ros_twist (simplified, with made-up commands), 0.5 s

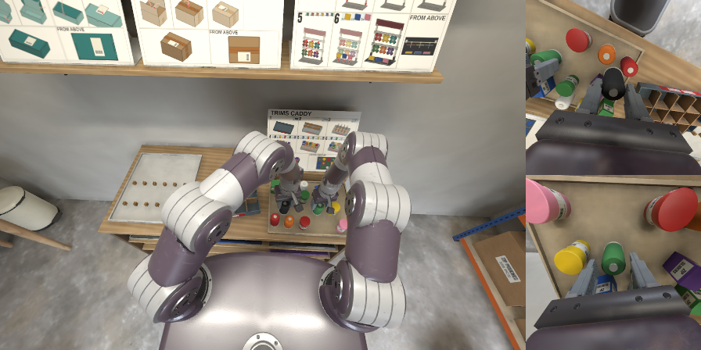R 448 -244 892, 0 0 -100, -21 98 0, 57. L 405 -74 979, -1 1 -100, -21 98 1, 41. Base. Camera 15 1 1755, 57 2 -82, 4 -100 0

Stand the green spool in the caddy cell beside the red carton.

right_twist: {linear: {x: 0.000, y: 0.000, z: 0.019}, angular: {x: 0.00, y: 0.00, z: 0.00}}
right_gripper: {position: 0.030}
left_twist: {linear: {x: 0.005, y: 0.018, z: 0.000}, angular: {x: 0.00, y: 0.00, z: 0.00}}
left_gripper: {position: 0.030}
cmd_vel: {linear: {x: 0.000, y: 0.000}, angular: {z: 0.000}}
